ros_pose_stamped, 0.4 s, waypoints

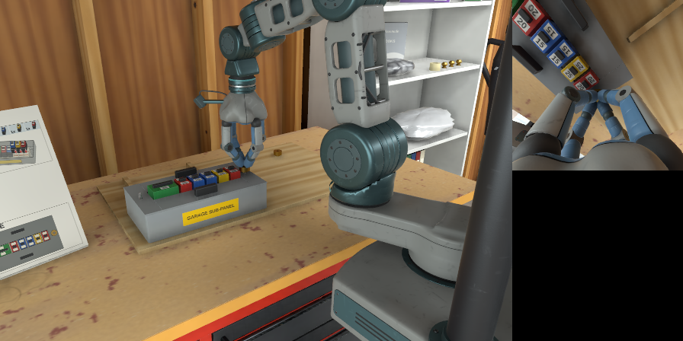R 531 93 111, 0 0 -100, 5 -100 0, 4, tips 0 -11 158, 12 0 157, 0 12 158, -13 0 158. Base. Camera -246 622 476, 75 -54 -39, -59 -81 -1
pose: {position: {x: 0.5308, y: 0.0935, z: 0.1108}, orientation: {x: -1.000, y: -0.026, z: 0.002, w: 0.001}}
gripper: {position: 0.0040}
thumb: {thumb_x: 0.0000, thumb_y: -0.0114, thumb_z: 0.1575}
index: {index_x: 0.0124, index_y: 0.0000, index_z: 0.1575}
middle: {middle_x: 0.0000, middle_y: 0.0116, middle_z: 0.1576}
ring: {ring_x: -0.0129, ring_y: 0.0000, ring_z: 0.1581}
base: {forward: 0.0000, left: 0.0000, turn_left: 0.000}

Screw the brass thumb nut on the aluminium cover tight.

pose: {position: {x: 0.5318, y: 0.0935, z: 0.1056}, orientation: {x: -0.901, y: 0.433, z: -0.001, w: -0.001}}
gripper: {position: 0.0055}
thumb: {thumb_x: 0.0000, thumb_y: -0.0129, thumb_z: 0.1575}
index: {index_x: 0.0115, index_y: 0.0000, index_z: 0.1567}
middle: {middle_x: 0.0000, middle_y: 0.0107, middle_z: 0.1576}
ring: {ring_x: -0.0115, ring_y: 0.0000, ring_z: 0.1573}
base: {forward: 0.0000, left: 0.0000, turn_left: -0.001}
